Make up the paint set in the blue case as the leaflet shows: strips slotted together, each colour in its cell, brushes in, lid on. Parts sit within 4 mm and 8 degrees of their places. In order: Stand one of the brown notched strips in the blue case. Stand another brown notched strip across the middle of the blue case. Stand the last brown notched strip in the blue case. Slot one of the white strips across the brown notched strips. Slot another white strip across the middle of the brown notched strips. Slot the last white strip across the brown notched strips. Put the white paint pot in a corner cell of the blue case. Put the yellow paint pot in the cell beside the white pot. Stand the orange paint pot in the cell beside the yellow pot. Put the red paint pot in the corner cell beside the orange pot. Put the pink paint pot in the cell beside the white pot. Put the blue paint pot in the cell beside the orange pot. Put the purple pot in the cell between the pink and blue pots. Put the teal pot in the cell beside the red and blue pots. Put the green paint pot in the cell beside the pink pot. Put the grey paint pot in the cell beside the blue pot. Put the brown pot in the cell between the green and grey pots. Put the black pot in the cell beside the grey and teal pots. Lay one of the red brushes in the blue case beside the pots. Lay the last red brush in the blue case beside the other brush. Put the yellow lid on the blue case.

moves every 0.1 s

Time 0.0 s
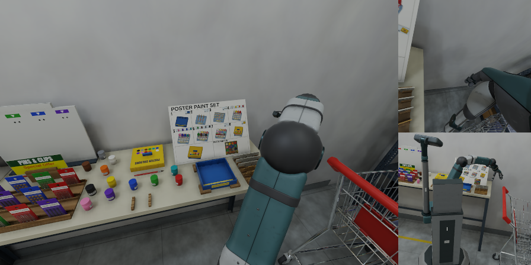C533 R604603406501600500556500583096t515488623i521606624m504606625e540541308 E465533

hold
R500499500
R500495500e500495500
R500490500e500490500
R500485500e500484500
R500481500e500481500
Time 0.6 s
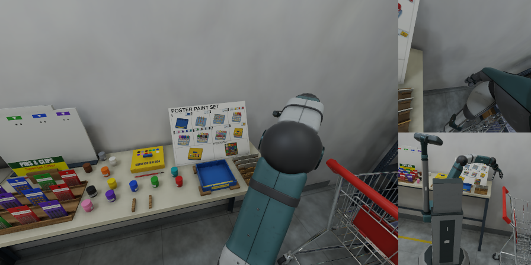C533 R604603406501600500557500582096t515488623i521606624m504606625e540541308 E465533

R500476500e500478500
R500473500e500477500
R500473500e500477500
R500477500e500478500
R500479500e500478500
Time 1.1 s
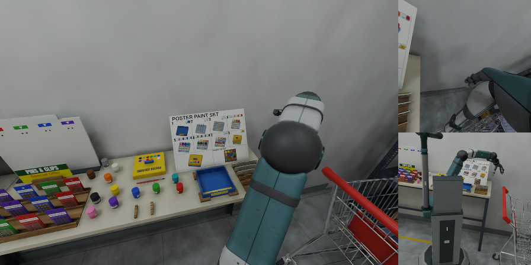C533 R604602406501600500557500582096t515488623i521606624m504606625e540541307 E465533

R500479500e500478500
R500478500e500478500
R500477500e500478500
R500478500e500478500
R500478500e500478500
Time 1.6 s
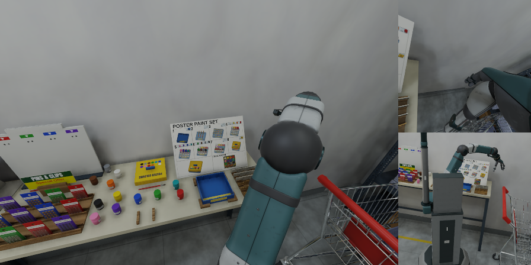C533 R604602406501600500557500582096t515488623i521606624m504606625e540541308 E465533

R500479500e500478500
R500478500e500478500
R500478500e500478500
R500477500e500478500
R500477500e500478500
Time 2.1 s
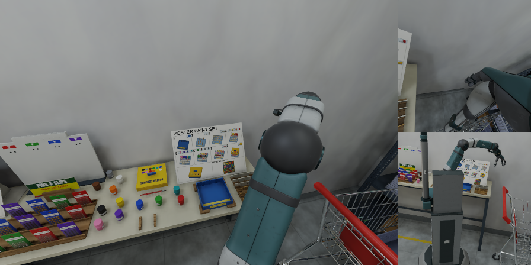C533 R604602406501600500557500582096t515488623i521606624m504606625e540541308 E465533

R500478500e500478500
R500479500e500478500
R500479500e500478500
R500479500e500478500
R500478499e500478500
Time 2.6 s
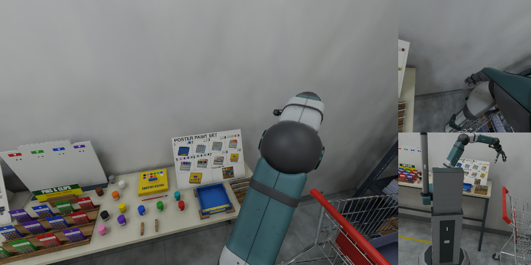C533 R604602406501600500557500582096t515488623i521606624m504606625e540541308 E465533

R500479499e500478500
R500479500e500478500
R500483500e500478501
R500487500e500482500
R500492500e500489500
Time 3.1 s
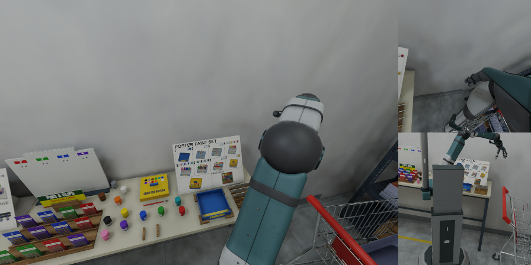C533 R604603405501600500557500582096t515488623i521606624m504606625e540541308 E465533

hold
hold
hold
hold
Rm500490500
Ri501493502m500482501
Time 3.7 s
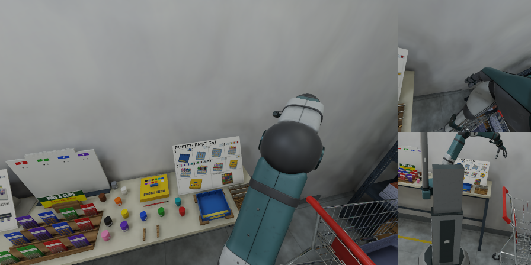C533 R604603406501600500557500582096t515488623i521605624m504600625e540541308 E465533

Ri501482504m499483501
Ri503482504m499483499
Ri502481502m500483497
Ri500481500m501483496
Ri499482499m501484495
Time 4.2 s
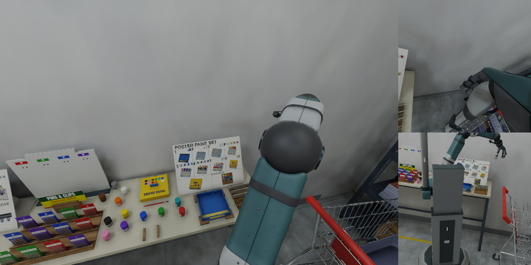C533 R604603406501600500557500582070t515488623i523575628m504571623e540541308 E465533

Ri498482498m501484494
Ri498482496m501485493
Ri498483495m500486492
Ri499487495m500487491
Ri499491495m500488490
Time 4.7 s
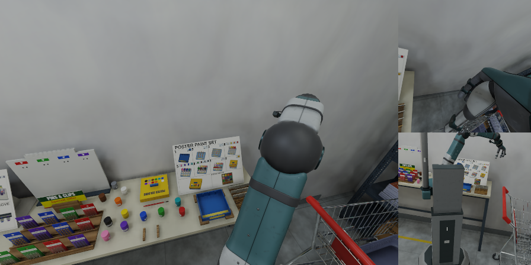C533 R604603406501600500557500582046t515488623i521549622m505548610e540541308 E465533

Rm501489489
Rm500490489 B500500495
Rm500491488 B500500486
Rm500492488 B500500475
Rm500493488 B500500464
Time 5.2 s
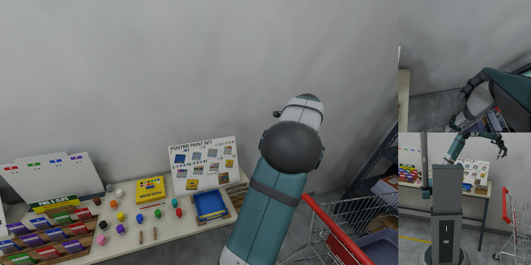C533 R604603406501600500557500582036t515488623i520546620m505532591e539541308 E465533

Rm500495488 B500500455
R501500499m500497490 B500500446
Rm500500493 B501500439
Rm500501494 B501500431
Rm500502495 B500500426
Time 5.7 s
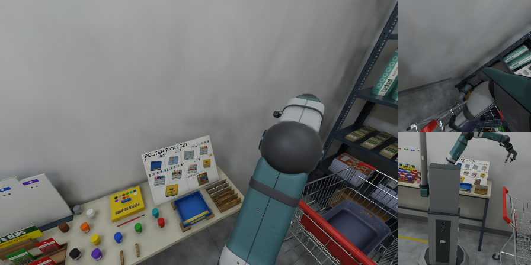C533 R604603405501600500557500582035t515488623i520546620m505530577e539541308 E465533

Rm500502495 B500500420
R501500499m500503496 B500500417
Rm500503496 B501500415
R500500500m500503496 B501500415
Rm500503496 B501500416
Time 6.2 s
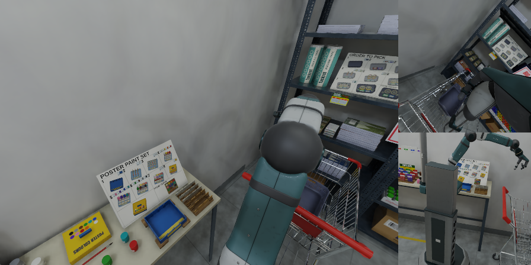C533 R605603405501600500557500582037t515488623i520546620m505534569e539541308 E465533

Rm500503496 B500500417
Rm500504497 B500500420
Rm500504497 B500500425
Rm500503498 B500500432
B500500439
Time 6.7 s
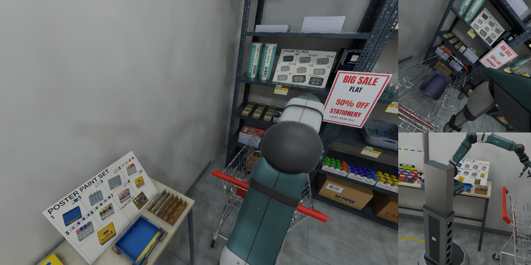C533 R604603405501600500557500582040t515488623i520546620m505540564e539541308 E465533

B500500447
R500500500 B500500455
B501500464
R499500500 B501500474
B500500486
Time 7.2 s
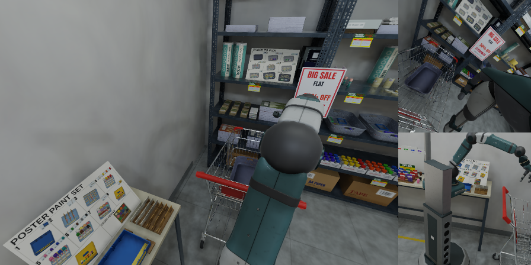C533 R604604405501600500557500582040t515488623i520546620m505540564e540541308 E465533

R499499501 B499500494
R500499500 B500500493
B500500484
B500500472
R501500499 B499500462
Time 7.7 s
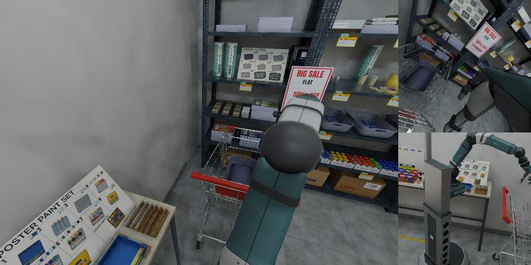C533 R604603406501600500557500582040t515488623i520546620m505540564e539541308 E465533

B499500453
B499500444
R500500500 B499500436
R501500500 B499500430
B499500425
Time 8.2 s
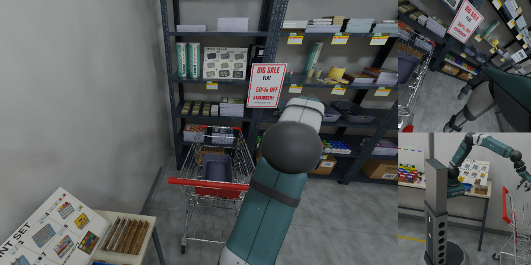C533 R605603405501600500557500582040t515488623i520546620m505540564e539541308 E465533

B499500420
B499500417
B498500415
B498500415
B498500416
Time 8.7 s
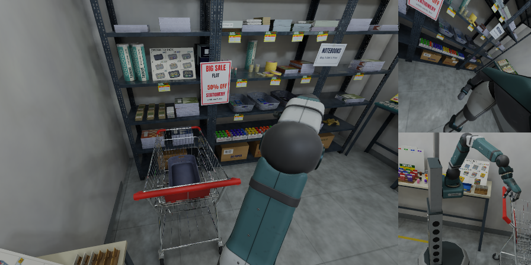C533 R604603405501600500557500582040t515488623i520546620m505540564e539541308 E465533

B499500418
B499500422
B499500427
B499500433
B499500440
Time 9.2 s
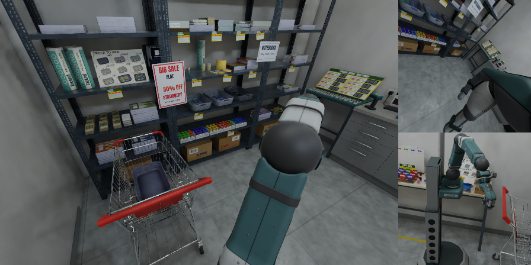C533 R604603405501600500557500582040t515488623i520546620m505540564e539541308 E465533

B499500448
B499500458
R499500500 B499500467
B500500477
B500500487
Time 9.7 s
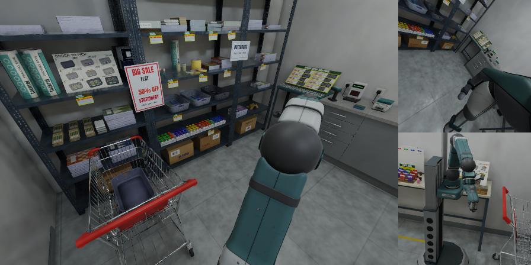C533 R604603406501600500557500582040t515488623i520546620m505540564e540541308 E465533

R499500500
hold
hold
hold
E501500
E512502
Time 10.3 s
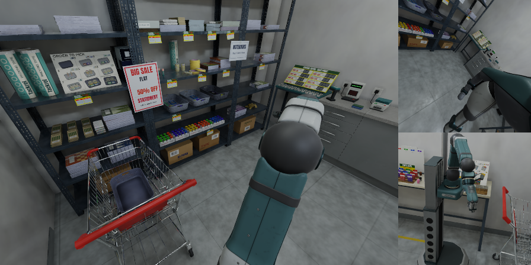C533 R604603405501600500557500582040t515488623i520546620m505540564e540541307 E465533

E532505
E559509
E588514
E615518
E639522
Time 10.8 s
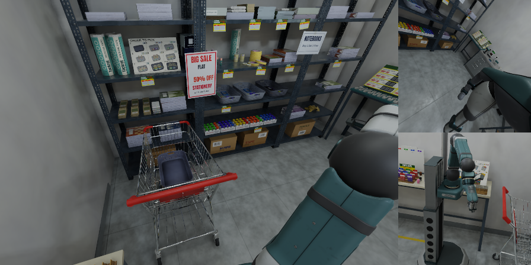C536 R663602354501600499583500555040t515488623i520546620m505540564e567540287 E487536

E658525
E671527
E678529
E679529
E673528
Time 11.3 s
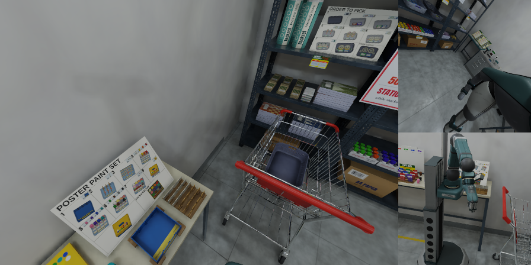C545 R700599179500600499595500469040t515488623i520546620m505540564e588537213 E539545

E662525
E645523
E622519
E595515
E565510
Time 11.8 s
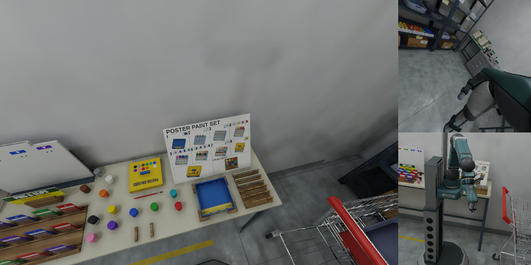C551 R623597065499600499554500416040t515488623i520546620m505540564e557535162 E578551

hold
hold
hold
hold
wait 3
Rt517511501
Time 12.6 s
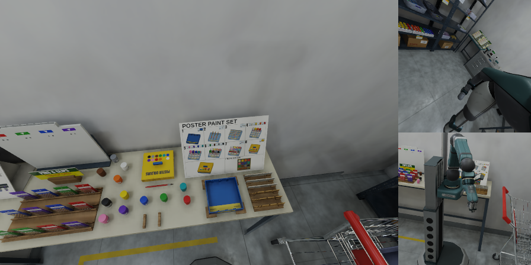C551 R608597055499600500546500411040t515488623i520546620m505540564e551534158 E583552

Rt518520502
Rt515532503
Rt511532499
Rt509532495
Rt507532491
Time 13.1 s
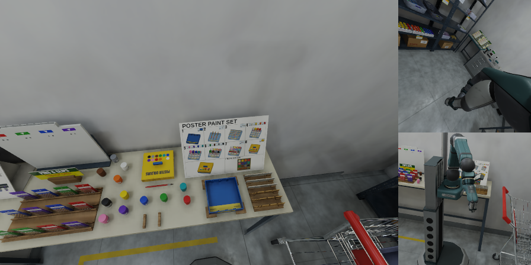C551 R608597055499600500546500411000t539529624i520546620m505540564e551534158 E583552

Rt505526491
Rt504516494
Rt504507496
hold
Rt501501499
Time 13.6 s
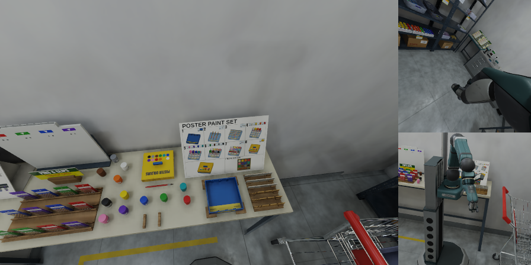C551 R608597055499600500546500411000t546554615i520546620m505540564e551534158 E583552

hold
R502500501
R513500508500497500500
R527500516500494500500
R538500524500492500500
R543500528500491500500
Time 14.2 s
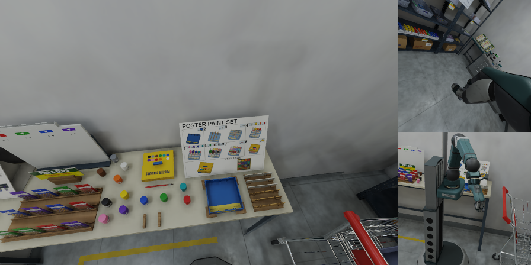C551 R617597061499600499553500415000t546554615i520546620m505540564e553534159 E583552

R545500532500490500500
R546500535500490500500
R546500538500490500500
R545499540500489500500
R543499542500489500500
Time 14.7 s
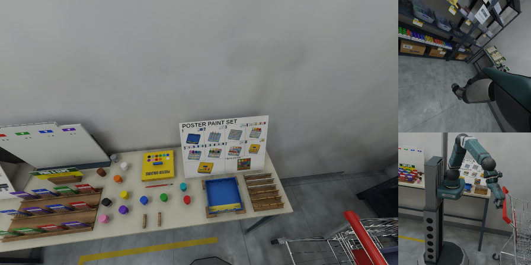C551 R639597078499600499567500426000t546554615i520546620m505540564e559534163 E583552

R542500544500490500500
R540500545500490499500
R539500546500490500500
R536500548500489500500
R535500550500489500500
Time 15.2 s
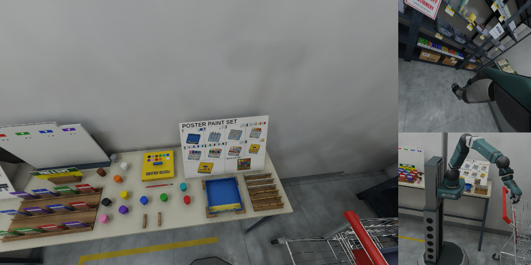C551 R659597100499600499580500440000t546554615i520546620m505540564e564534169 E583552

R533500551500490500500
R531500552501490500500
R529500552501490500500
R527500554500490499500
R524500555500490499500
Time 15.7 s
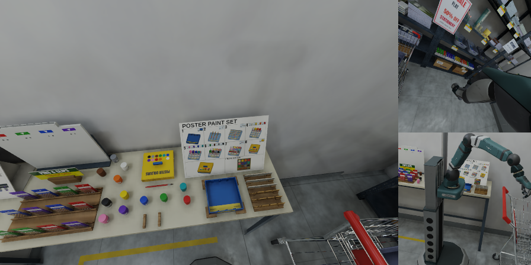C551 R675597126500600499590500456000t546554615i520546620m505540564e568534175 E583552

R522500556500489500500
R520500557500489500500
R519501557501490500500
R516500558501490500500
R514500559501490500500
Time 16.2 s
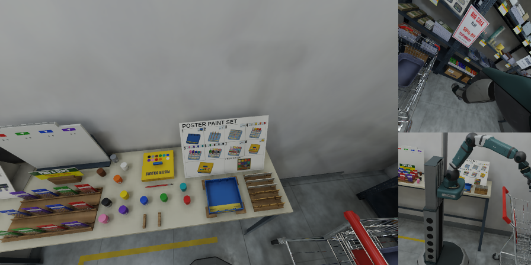C551 R684597153500600499597500474000t546554615i520546620m505540564e571534182 E583552

R511500559500489500500
R509500559500489500500
R507500560501490500500
R505501560501490500500
R502501560501490500500
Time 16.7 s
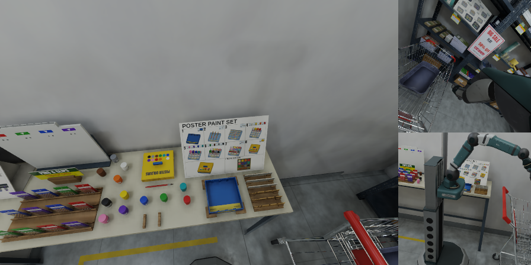C551 R689597183500600499600500492000t546554615i520546620m505540564e572534189 E583552

R500501560501490500500
R498500560501490500500
R496501560500489500500
R493501560500489500500
R491502560501490500500
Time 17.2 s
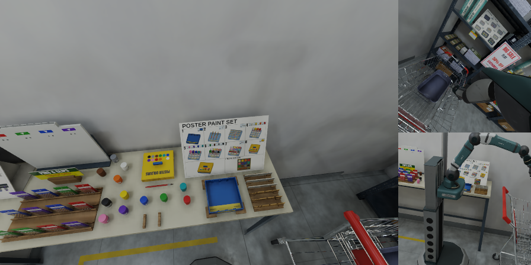C551 R688598213500600499599501511000t546554615i520546620m505540564e572534196 E583552

R488501559501491500500
R486502558501490501500
R484502558501490501500
R482502557501490501500
R479502556501490501500
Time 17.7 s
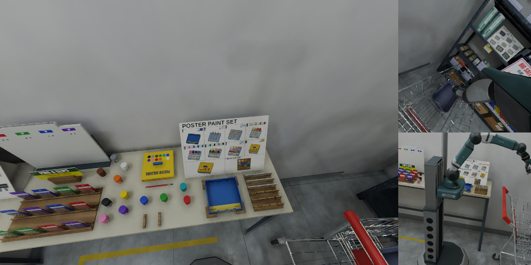C551 R681599241499600500596501529000t546554615i520546620m505540564e571534204 E583552

R477502555501490501500
R475503555501490501500
R473503554501491501500
R471504552501491501500
R469504550501491501500
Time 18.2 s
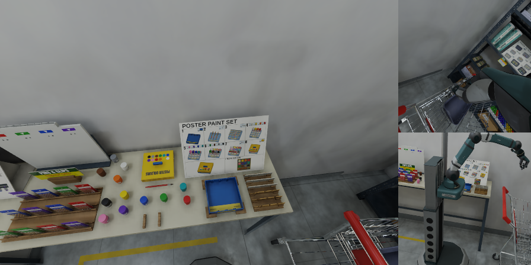C551 R669600268497600501590502544000t546554615i520546620m505540564e568535211 E583552

R467505550501491501500
R465505549501491502500
R463506547500491502500
R461506545500492502500
R459508543501492503500
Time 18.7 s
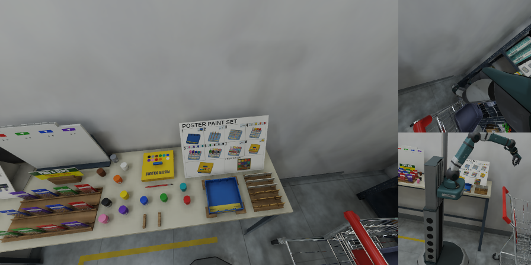C551 R651603292494600500581505558000t546554615i520546620m505540564e565535217 E583552

R458509541501493503500
R456511539500493503500
R455512536500494504500
R453514533500495505500
R452517531500496505500
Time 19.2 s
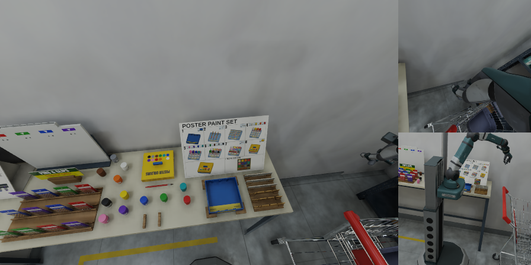C551 R629609311488599500573509567000t546554615i520546620m505540564e560535223 E583552

R452520527499497506500
R452523523499499507500
R453527518498502508500
R454532513497504509500
R458538506496507510500
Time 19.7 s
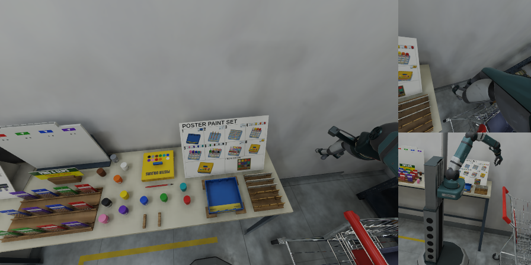C551 R605622322475597497571521567000t546554615i520546620m505540564e556537230 E583552

R462542500496510511500
R467542494495513511500
R472542489494514511500
R477541485494515510500
R481539482494516509500
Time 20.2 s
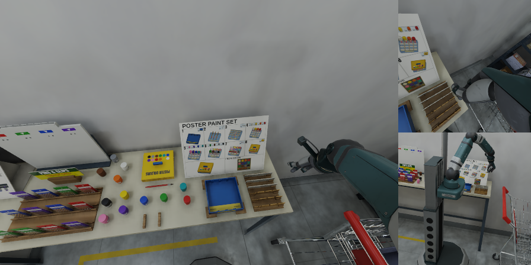C551 R588643318457590496579540547000t546554615i520546620m505540564e555540235 E583552

R484537480493516508500
R485535478493516507500
R486534477493517507500
R487533476493517506500
R488531475492516506500
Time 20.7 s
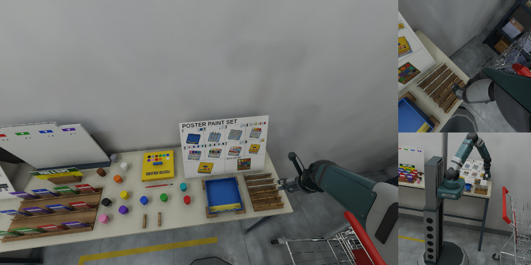C551 R580661307445583501582554517000t546554615i520546620m505540564e557543239 E583552

R489528475492515505500
R491522479494513504500
R493516484496510502500
R496509491497505501500
hold
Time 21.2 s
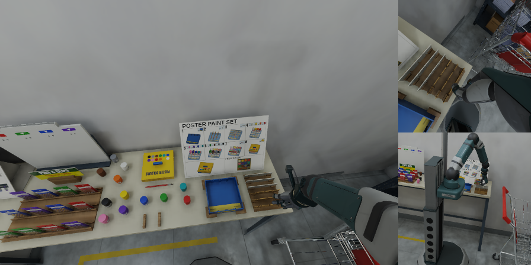C551 R575672298440580505580560495000t546554615i520546620m505540564e558545242 E583552

hold
R500500500500500500500
hold
R500504501498500501500
R501509502495499502500
R502520504492499504500
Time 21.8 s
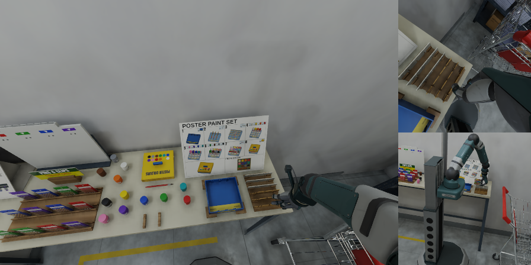C551 R575674298439579502579561493000t546554615i520546620m505540564e559547244 E583552

R502529505490499505500
R502528505492499504500
R501521503494500503500
R501511501
hold
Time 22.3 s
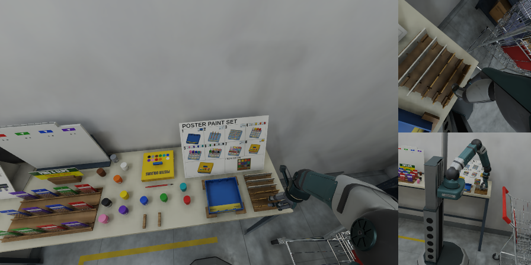C551 R576685300434574491575565485000t546554615i520546620m505540564e564559253 E583552

R500500500
hold
hold
hold
R500506500
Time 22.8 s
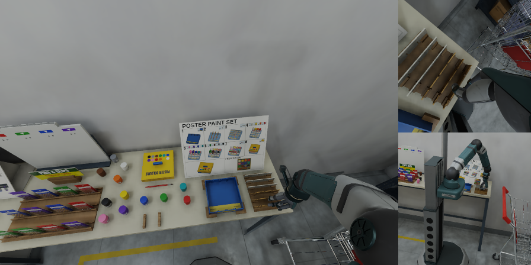C551 R576685300434575492575565485000t546554615i520546620m505540564e564559253 E583552

R499512500
R499514500
R499512500
R500510500
R500509500
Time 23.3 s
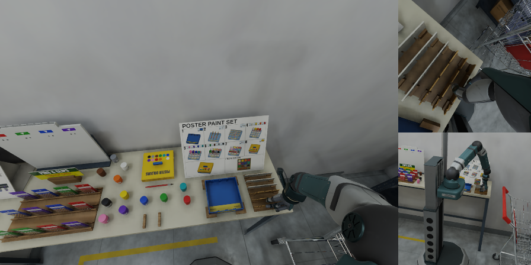C551 R576691300434575491575565485000t546554615i520546620m505540564e565563256 E583552

R500506499
hold
hold
hold
hold
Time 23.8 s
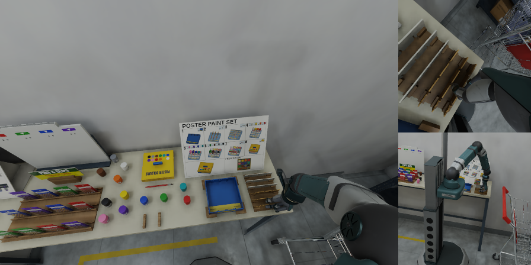C551 R576693299434575492575565485000t546554615i520546620m505540564e565563256 E583552

Rt489500502
Rt480501503
Rt480501502
Rt482503499i500499500
Rt482500500i501498500
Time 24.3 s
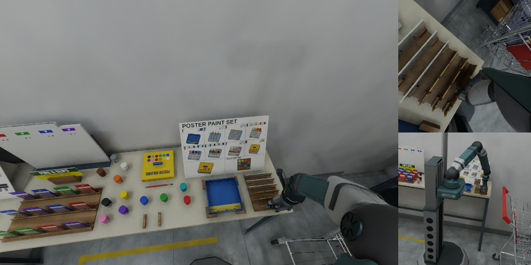C551 R576692300434575492575565486000t534554617i520546620m505540564e565563256 E583552

Rt481498500i501497499
Rt479500499i501496499
Rt480503498i500497498
Rt481507498i500500499
hold
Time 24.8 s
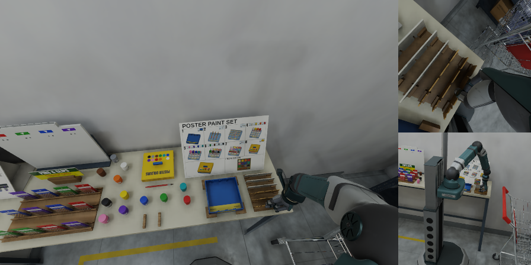C551 R576692300434575492575565486000t534552617i521544619m505540564e565563256 E583552

R500500500
hold
R501498500
R501490500
R500481500500499500500
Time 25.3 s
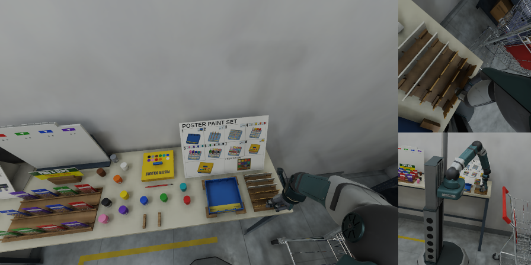C551 R576690300434575492575565486000t534553617i521545619m505540564e564562255 E583552

R494477501501495501500
R487478502501489501500
R482485504502485501500
R480492506502483501500
R479497506502482501500
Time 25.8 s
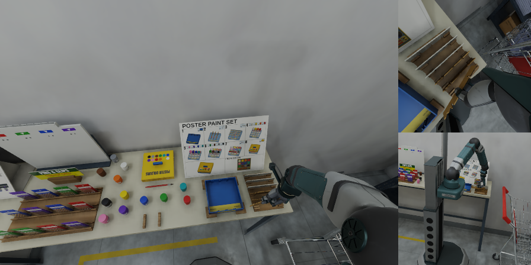C551 R568682301436574479575566505000t534553617i521545619m505540564e559556253 E583552

R479499506502482501500
R480500505502482501500
R479500505502482501500
R479501505502482501500
R479501506502482501500
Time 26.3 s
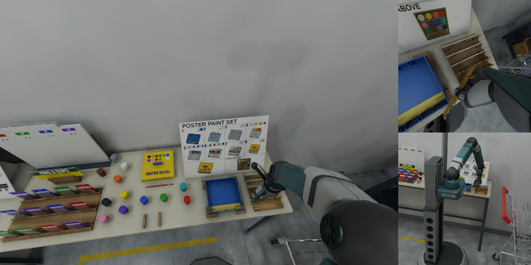C551 R557682304445574462568567531000t534553617i521545619m505540564e553556256 E583552

R479501506503482501500
R478500505503482501500
R478500505502482501500
R478500505502482501500
R479501505502482501500
